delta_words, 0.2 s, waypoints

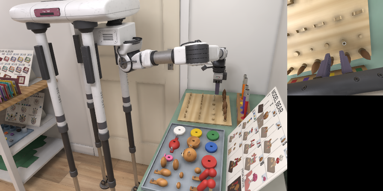R 396 529 1182, 0 100 1, 35 -1 94, 23. Base. Camera 615, -3 41 91, 100 6 0

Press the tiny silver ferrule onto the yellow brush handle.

R left 3 down 14 away 28 tipaway 0 open 10 B500500500
